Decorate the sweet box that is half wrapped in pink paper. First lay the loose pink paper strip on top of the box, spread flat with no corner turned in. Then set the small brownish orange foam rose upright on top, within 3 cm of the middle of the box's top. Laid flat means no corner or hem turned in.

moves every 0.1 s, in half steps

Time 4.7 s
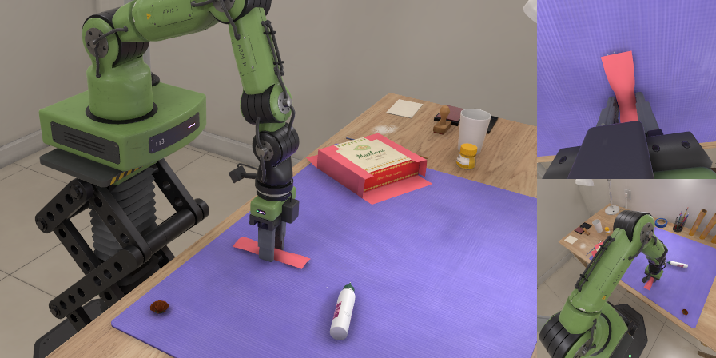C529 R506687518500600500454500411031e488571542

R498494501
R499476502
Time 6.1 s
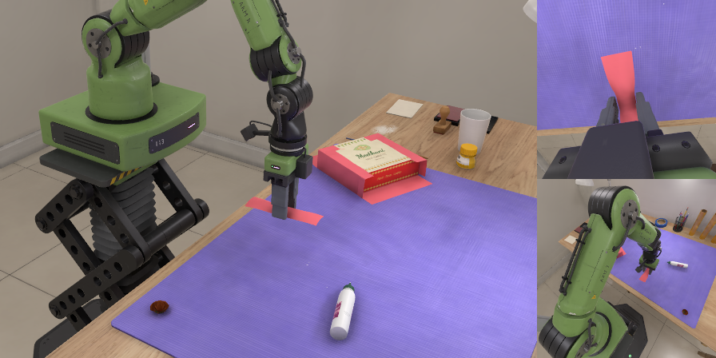C529 R512668528500600500458500409031e485556552

R545476572500474500500
R553476582500470500500
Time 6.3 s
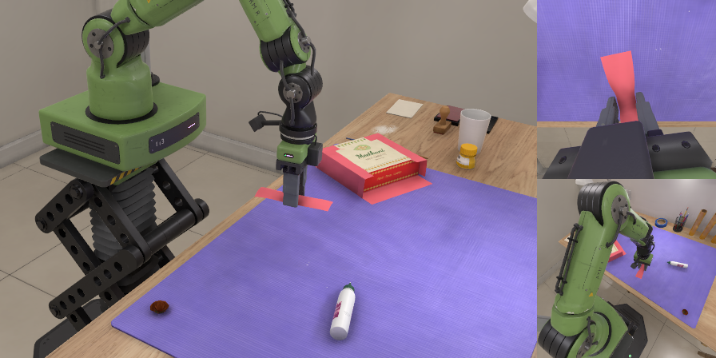C529 R518665537500600500468500405031e486555557

R557478588500466500500
R557484590500466500500
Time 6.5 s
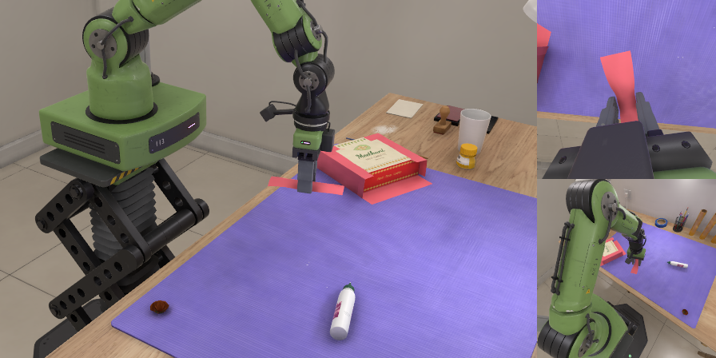C529 R524663546500600500481500402031e487554563

R556490592500468500500
R556494592501468498500
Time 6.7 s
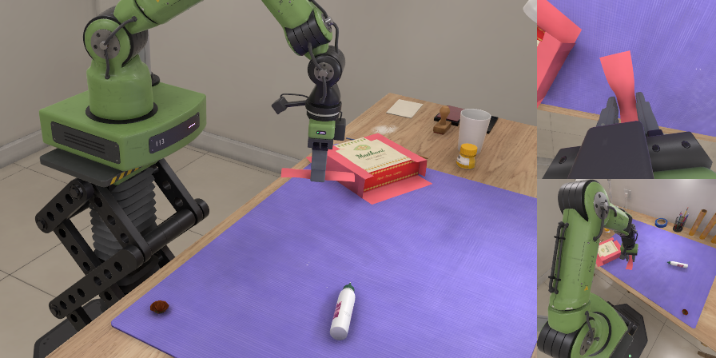C529 R531663556500600500493500400031e490555569

R559496590501466498500
R557498590500466500500
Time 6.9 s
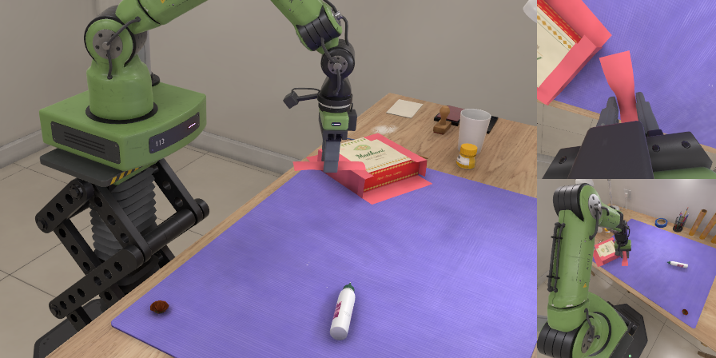C529 R537663566500600500506500400031e492557574

R559498590500466500500
R558498592500466500500
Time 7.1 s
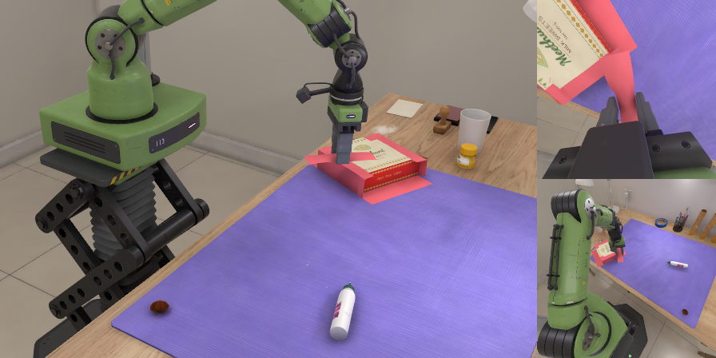C529 R544663576500600500518500402031e494560580

R557498590501468498500
R557500590501468498500
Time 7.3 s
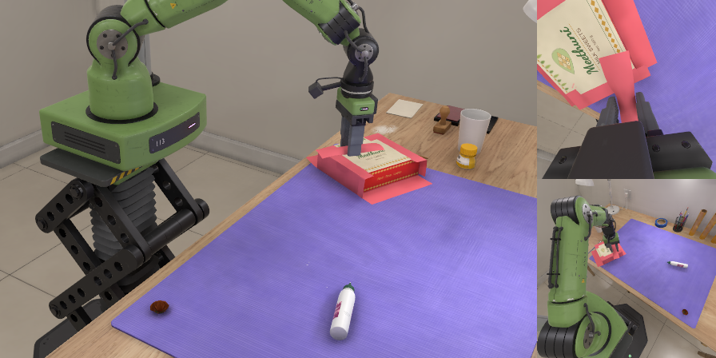C529 R550663586500600500530500405031e497564585

R557504590501466498500
R555512587500468500500
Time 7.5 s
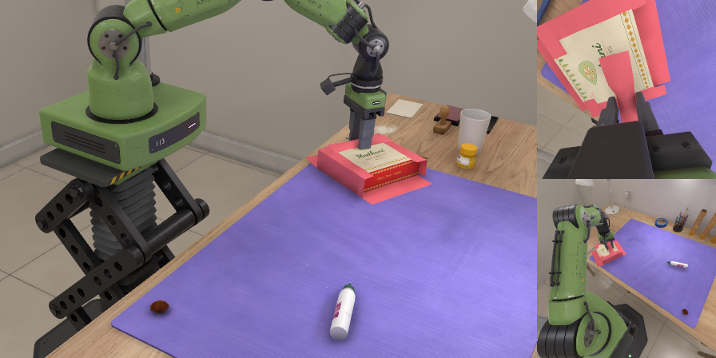C529 R557664596500600500542500409031e499571590

R545528570500474500500
R532542550501480498500
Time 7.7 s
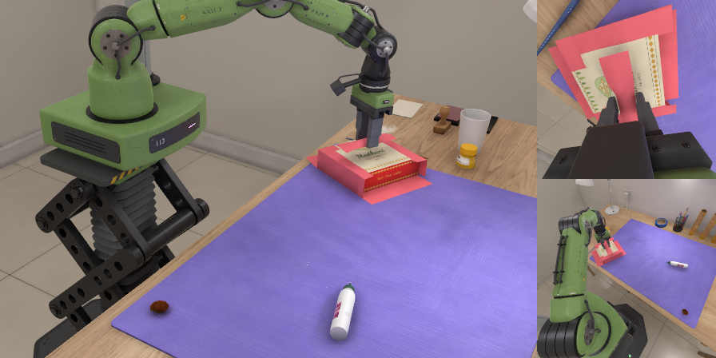C529 R561668603499600499550500414031e502580594

R516542527
R504532509
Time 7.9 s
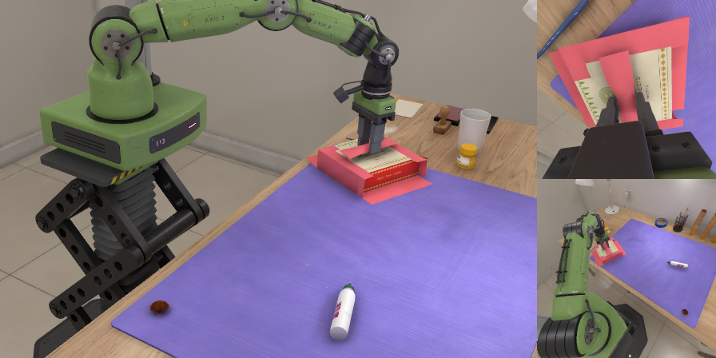C529 R563672606499600499553500415031e503587596

R498516499
R499502498
